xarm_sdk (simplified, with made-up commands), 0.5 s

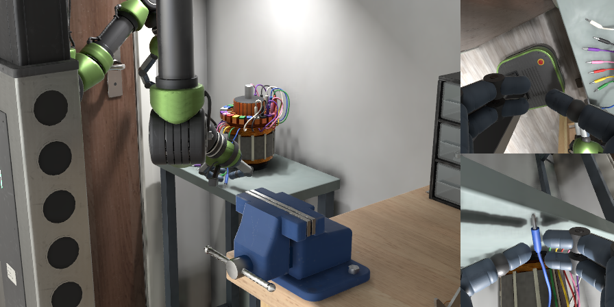R 401 82 21, 47 49 -73, -67 74 6, 11, tips 0 -14 129, 12 14 130, -12 14 130. L 334 272 209, -18 8 -98, 86 -47 -19, 13, tips 0 16 130, 12 -14 131, -12 -14 131. Base. Camera -619 -1354 672, 55 77 -32, 81 -59 -1
right.set_servo_cartesian([401.4, 82.5, 21.5, 175.0, 42.6, -140.9])
right.set_gripper_position(72)
right.move_thumb(0.0, -14.2, 128.8)
right.move_index(11.5, 13.7, 130.4)
right.move_middle(-11.5, 13.6, 130.5)
left.set_servo_cartesian([334.4, 272.4, 208.9, -168.9, 0.7, 61.7])
left.set_gripper_position(90)
left.move_thumb(0.0, 16.0, 129.7)
left.move_index(11.5, -14.4, 130.8)
left.move_middle(-11.5, -14.4, 130.8)
base.move(0.0, 0.0, 0.0)

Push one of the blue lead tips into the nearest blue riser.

right.set_servo_cartesian([401.3, 84.0, 20.9, 175.0, 42.7, -140.9])
right.set_gripper_position(6)
right.move_thumb(0.0, -9.8, 129.7)
right.move_index(11.5, 7.4, 131.1)
right.move_middle(-11.5, 8.7, 130.5)
left.move_thumb(0.0, 16.2, 130.0)
left.move_index(11.5, -14.5, 130.7)
left.move_middle(-11.5, -14.5, 130.7)
base.move(-0.1, 0.0, 0.0)
